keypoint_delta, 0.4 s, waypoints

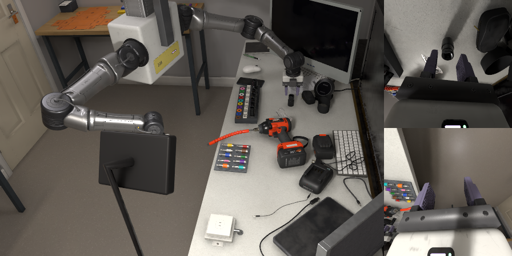R -228 922 981, 0 100 0, -100 0 -6, 64. L 382 1008 1483, 0 100 0, 98 0 -19, 42. Base. Camera 1091, -7 62 78, 99 12 0

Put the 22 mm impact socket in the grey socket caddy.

R500500500 L499535500 B500500500
